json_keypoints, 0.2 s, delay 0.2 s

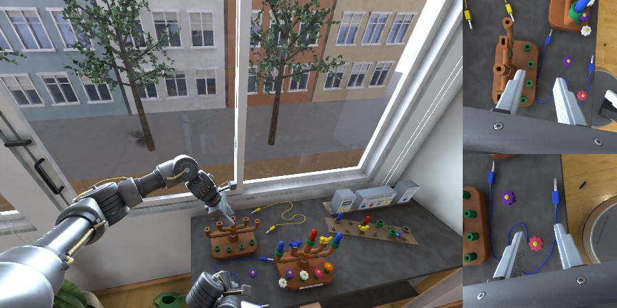R 379 61 155, 37 -33 -87, -85 -49 -17, 38. L 578 130 283, 14 -46 -88, -96 -28 0, 38. Base. Camera 137 21 898, 80 19 -57, 24 -97 0
{"right": {"points": [335.1, 100.9, 259.2, 403.7, 75.7, 159.7, 354.2, 47.0, 149.8]}, "left": {"points": [561.4, 186.0, 387.9, 550.0, 122.2, 282.8, 605.8, 138.7, 282.8]}, "base": [0.0, 0.0, 0.000]}

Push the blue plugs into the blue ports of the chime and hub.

{"right": {"points": [334.5, 101.6, 259.3, 403.2, 76.4, 159.9, 353.7, 47.7, 149.9]}, "left": {"points": [560.3, 187.0, 388.5, 549.1, 123.1, 283.4, 604.9, 139.6, 283.6]}, "base": [5.1, -0.3, -0.114]}
